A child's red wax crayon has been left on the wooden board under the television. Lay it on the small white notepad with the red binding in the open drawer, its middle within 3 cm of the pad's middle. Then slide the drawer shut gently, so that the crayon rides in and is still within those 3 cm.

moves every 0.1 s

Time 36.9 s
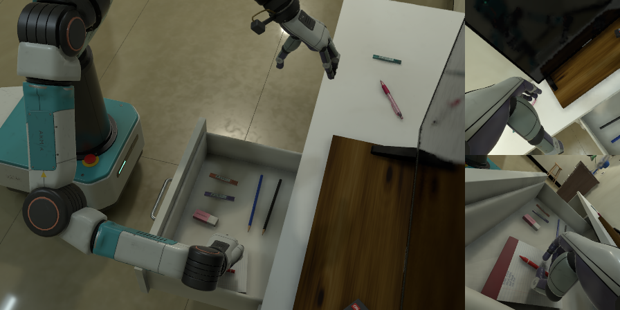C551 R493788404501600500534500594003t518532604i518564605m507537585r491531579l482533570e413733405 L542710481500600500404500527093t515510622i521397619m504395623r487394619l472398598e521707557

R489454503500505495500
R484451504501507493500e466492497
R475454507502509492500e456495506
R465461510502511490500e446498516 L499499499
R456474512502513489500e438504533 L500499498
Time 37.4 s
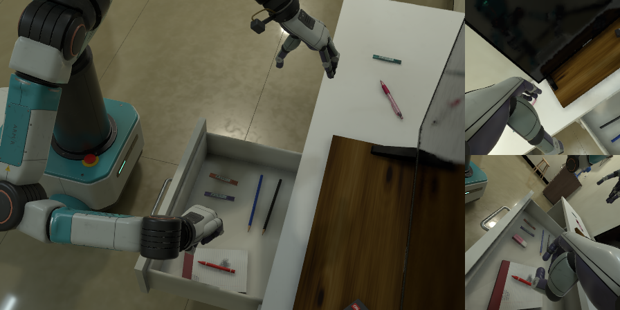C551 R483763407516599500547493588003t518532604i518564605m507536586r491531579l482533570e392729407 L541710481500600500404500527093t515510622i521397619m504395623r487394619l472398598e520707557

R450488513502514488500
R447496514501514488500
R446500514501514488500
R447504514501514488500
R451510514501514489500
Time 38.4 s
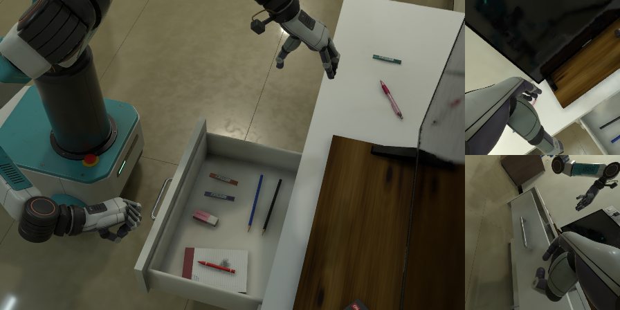C551 R446777417551585488573464559003t518532604i518564605m507536586r491531579l482533570e353730463 L542710481500600500404500527093t515510622i521397619m504395623r487394619l472398598e521707557

R503538500500506495500e501501498
R501529500500505496500e500500497
R501518499500503497500e499499495
R500508500e499499496
hold
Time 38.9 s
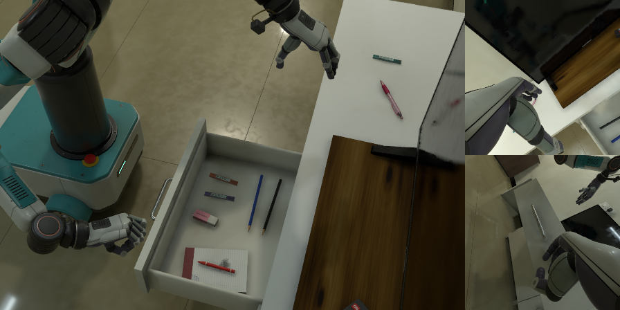C551 R447791417556581485574459553003t518532604i518564605m507536586r491531579l482533570e353730461 L542710481500600500404500527093t515510622i521397619m504395623r487394619l472398598e521707557

hold
hold
hold
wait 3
R502499499500501500500e499498495
R505499498500501501500e498497492
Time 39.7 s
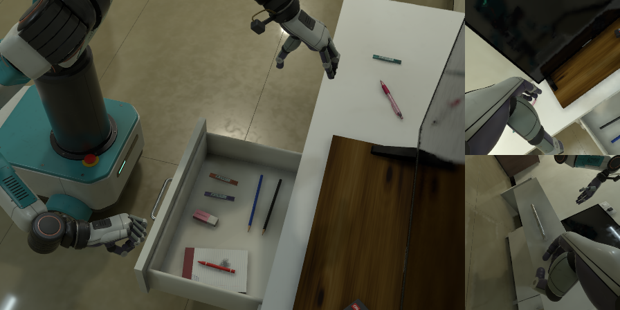C551 R448791416555582484575459552003t518532604i518564605m507536586r491531579l482533570e352729461 L542710481500600500404500527093t515510622i521397619m504395623r487394619l472398598e521707557

R506499498e500499492
R507499498e502501494 L500500500
R507499498e502502495
R507500498
R506500498
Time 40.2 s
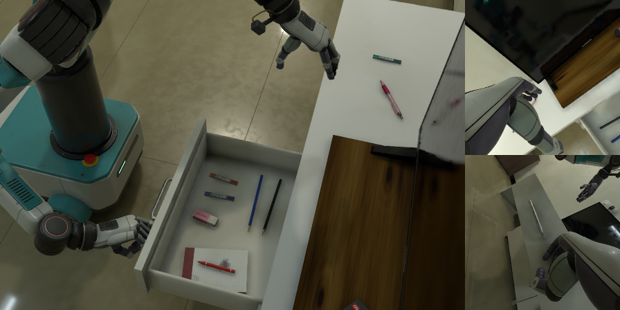C551 R451791415555582484575460552003t518532604i518564605m507536586r491531578l481533570e353730457 L542710481500600500404500527093t515510622i521397619m504395623r487394619l472398598e521707557

R506499499
R508500498
R510500497
R513500496r501501500
R516499495
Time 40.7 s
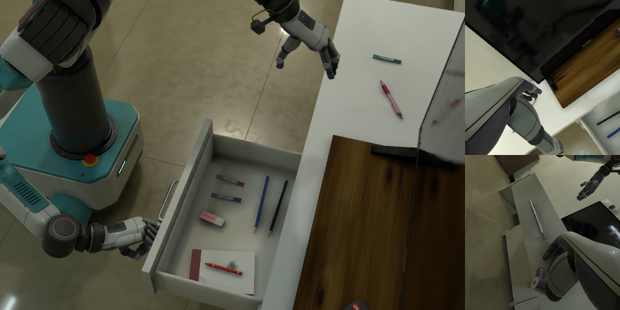C551 R456791414555582484575459552003t518532604i518564605m507536586r491531578l481533570e355732454 L542710481500600500404500527093t515510622i521397619m504395623r487394619l472398598e521707557

R520499494
R524500493r500501500
R528500491
R531499490
R532499490r500501500
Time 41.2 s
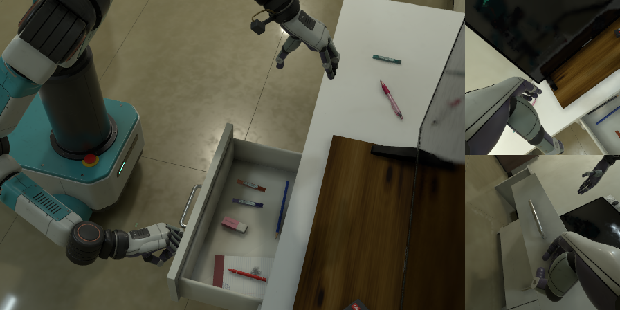C551 R471791410555582484575460552003t518532604i518564605m507536586r492531578l481533570e363737446 L542710481500600500404500527093t515510622i521397619m504395623r487394619l472398598e521707557

R531499491
R531499491
R531499491r499501500
R531499491
R531500491r499501501
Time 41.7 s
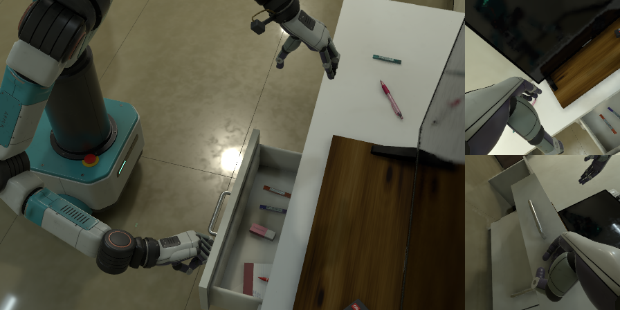C551 R488791405555582484575459552003t518532604i518564605m507536586r491531577l481532570e375742437 L542710481500600500404500527093t515510622i521397619m504395623r487394619l472398598e521707557

R532500491e525505482
R531499491r500501501
R531499491
R531499491
R528499491
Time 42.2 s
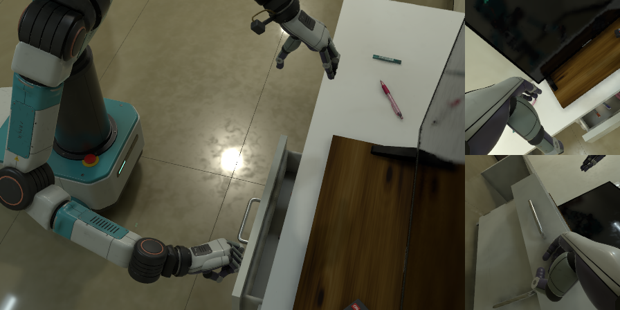C551 R505791400555582484575459552003t518532604i518564605m507536586r491532578l481533570e390745429 L542710481500600500404500527093t515510622i521397619m504395623r487394619l472398598e520707557

R524499492
R520499494r500500501
R517499495
R513499496
R510500497
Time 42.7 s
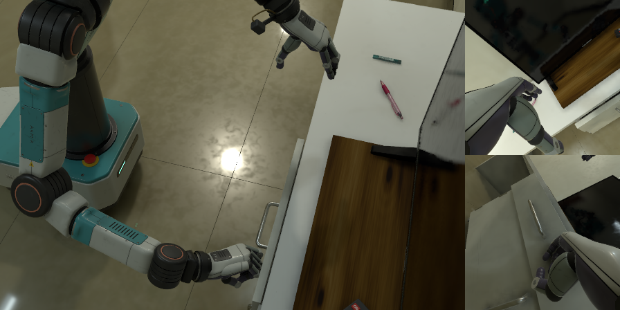C551 R514791397555582484575460552003t518532604i518564605m507536586r491532578l481533570e400746425 L542710481500600500404500527093t515510622i521397619m504395623r487394619l472398598e520707557

R507500498
R505500499r501500500
R504500499
R503500499
hold
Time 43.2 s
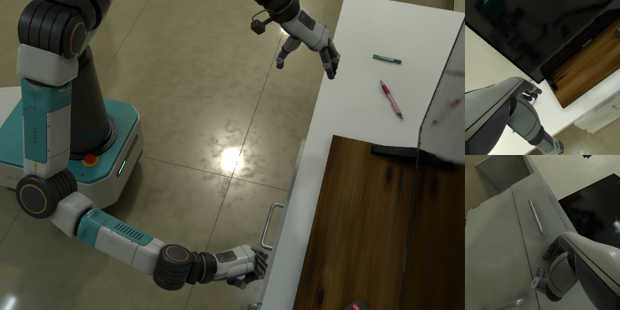C551 R516791397555582484575460553003t518532604i518564605m507536586r492531578l481533570e403746425 L542710481500600500404500527093t515510622i521397619m504395623r487394619l472398598e520707557

R501499500
hold
R501500499r499500500
R501500499
R501500500
R501500500
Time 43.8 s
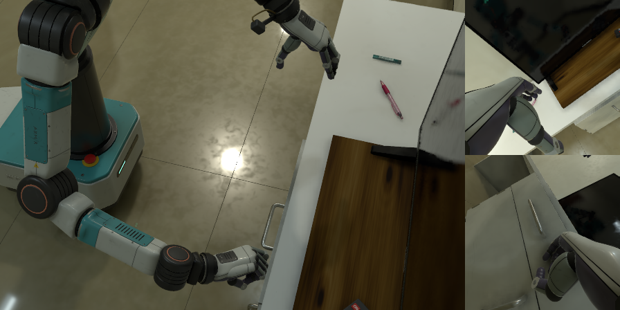C551 R517791396555582484575460552003t518532604i518564605m507536586r491531578l481533570e403746425 L542710481500600500404500527093t515510622i521397619m504395623r487394619l472398598e520707557

Rr500501500
R501500500
hold
R501500500
R501499500r500501500
R501499500
R501500500
R502500500
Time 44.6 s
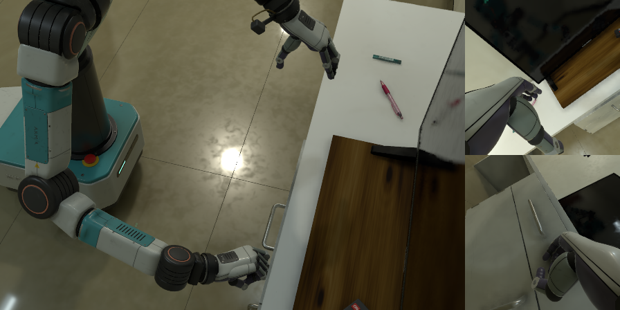C551 R517791396555582484575460552003t518532604i518564605m507536586r491531577l481533570e404746424 L542710481500600500404500527093t515510622i521397619m504395623r487394619l472398598e520707557

hold
hold
R502500499
R503500499
Rr500501501
R504500499
Rr500502502l501500501
hold
Rr500503503
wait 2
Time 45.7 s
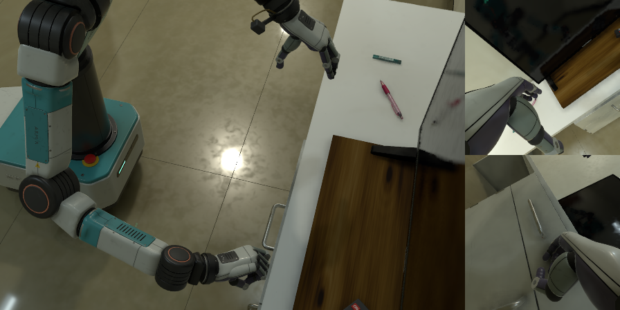C551 R518791396556581484574459553003t518532604i518564605m507536586r491530577l481532570e404747425 L542710481500600500404500527093t515510622i521397619m504395623r487394619l472398598e520707557

R499500500r500503503
R492499502t500498500i500501500r500504504
R480496506t500494501i500505500
R469492509t500492501i499508500r500499499
R464483510t499491501i499510500
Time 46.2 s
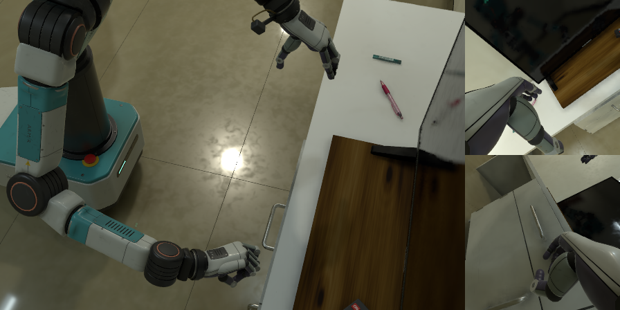C551 R510789399555582484575460552010t518527605i518568605m507536586r491534580l482532571e396745426 L542710481500600500404500527093t515510622i521397619m504395623r487394619l472398598e520707557

R464475510t498491501i498511500r500498498
R467473510t498489504i498511505
R472475508t498488509i498509509
R481482506t499488512i499510513
R489489504t501491511i500508511
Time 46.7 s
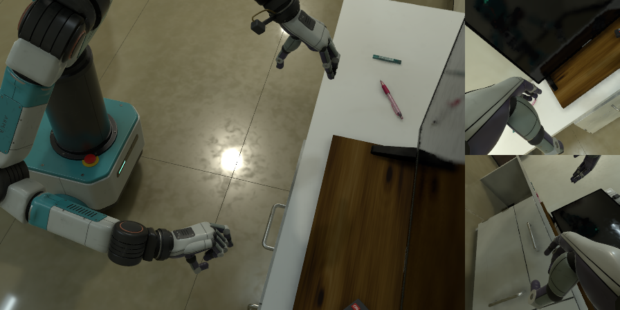C551 R494776403555582484575460552036t515510615i515585615m507536586r492532579l482532571e377738427 L542710481500600500404500527093t515510622i521397619m504395623r487394619l472398598e520707557

R494495501t500495506
R498498500
hold
hold
hold
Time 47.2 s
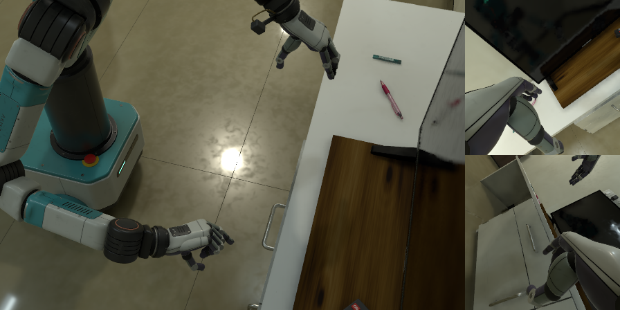C551 R492775403555582484575460552043t515505621i515590621m507536586r492532579l482532571e376738428 L542710481500600500404500527093t515510622i521397619m504395623r487394619l472398598e520707557

hold
hold
hold
hold
hold
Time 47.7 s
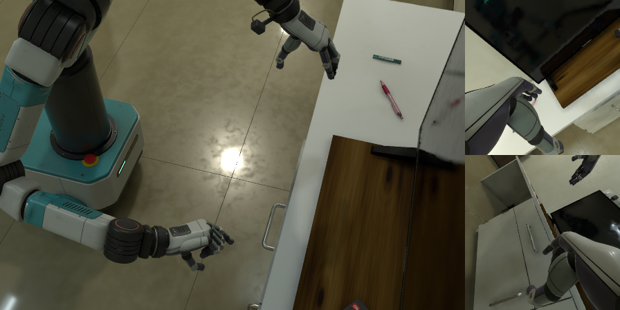C551 R493775403555582484575460552043t515505621i515590621m507536586r492532579l482532571e376738428 L542710481500600500404500527093t515510622i521397619m504395623r487394619l472398598e520707557

hold
hold
hold
hold
hold
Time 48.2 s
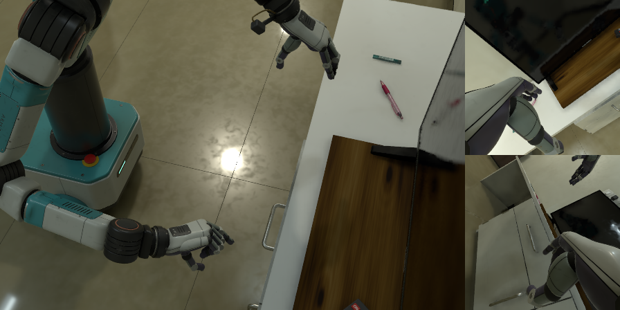C551 R493775403555582484575460552043t515505621i515590621m507536586r492532579l482532571e376738428 L542710481500600500404500527093t515510622i521397619m504395623r487394619l472398598e520707557

done
